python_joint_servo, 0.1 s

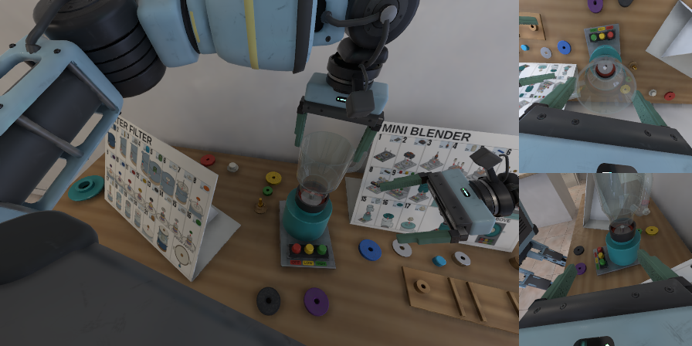R joints 98 51 -75 93 -44 67 -77, 496 -140 204, -22 84 -49, 97 25 0, 110. L joints 135 13 -92 83 -74 94 69, 515 20 304, 0 0 -100, 2 100 0, 101. Torso joints 395. Base. Head 22 48. Camera 192 30 557, 62 25 -74, 37 -93 0
right.servo_j([1.710, 0.890, -1.315, 1.619, -0.772, 1.176, -1.344])
right.gripper.move(0.110)
left.servo_j([2.351, 0.227, -1.601, 1.441, -1.285, 1.643, 1.200])
left.gripper.move(0.101)
torso.move(0.395)
base.move(0.000, 0.000, 0.000)
head.move(0.383, 0.837)

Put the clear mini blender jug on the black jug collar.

right.servo_j([1.511, 0.808, -1.241, 1.564, -0.627, 1.004, -1.505])
left.servo_j([2.352, 0.228, -1.600, 1.439, -1.285, 1.644, 1.196])
left.gripper.move(0.096)
